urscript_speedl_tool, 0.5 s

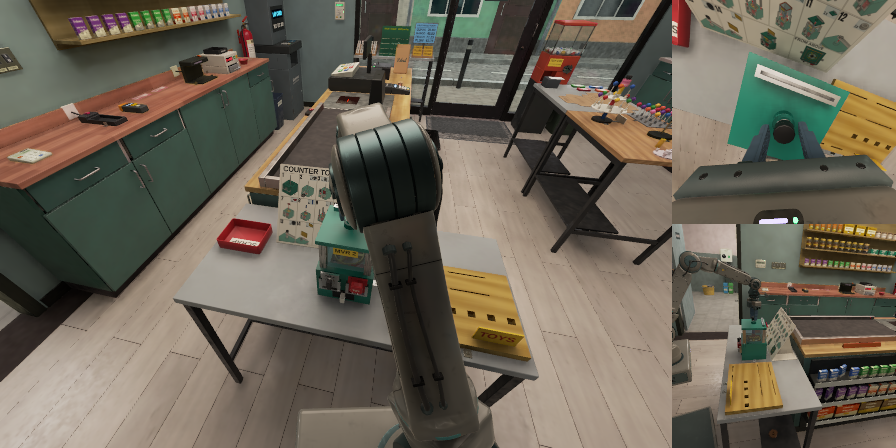R 42 471 572, 0 100 -1, 98 0 21, 40. Base. Head -1 41. Camera 734, 0 66 75, 100 0 0

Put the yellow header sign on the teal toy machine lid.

speedl(in_tool([-0.062, 0.062, -0.053, -0.01, 0.01, -0.20]), a=5)
rq_move(199)
set_base([0.000, 0.000, 0.000])
set_head([0.00, 0.00])
